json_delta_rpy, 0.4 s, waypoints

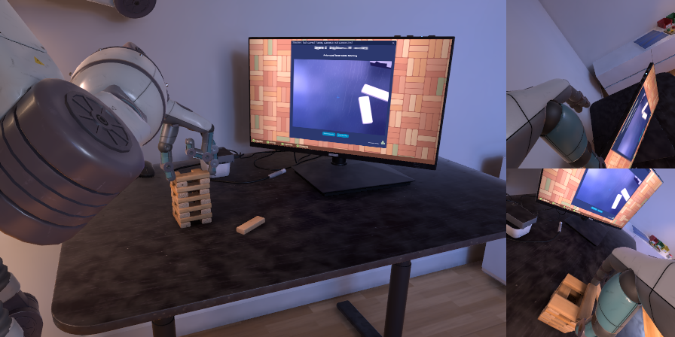R 451 -113 131, 0 -1 -100, 99 -12 0, 48, tips 22 12 153, 22 105 155, 9 56 79. L 814 33 599, 0 0 -100, -100 0 0, 119, tips 21 14 152, 30 -130 154, 6 -130 154. Camera 142 -918 424, 47 82 -32, 86 -50 -1

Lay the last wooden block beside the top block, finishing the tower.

{"right": {"position": {"x": -0.2, "y": 0.1, "z": 9.2}, "grip": 0.53, "thumb": {"thumb_x": 0.0, "thumb_y": -11.4, "thumb_z": 0.0}, "index": {"index_x": -0.1, "index_y": 11.4, "index_z": 0.0}, "middle": {"middle_x": 0.0, "middle_y": -2.0, "middle_z": 9.0}}, "left": {"position": {"x": -0.1, "y": 0.0, "z": 0.1}, "thumb": {"thumb_x": -0.1, "thumb_y": 0.0, "thumb_z": 0.0}, "index": {"index_x": 0.0, "index_y": 0.1, "index_z": 0.0}, "middle": {"middle_x": 0.0, "middle_y": 0.1, "middle_z": 0.0}}}
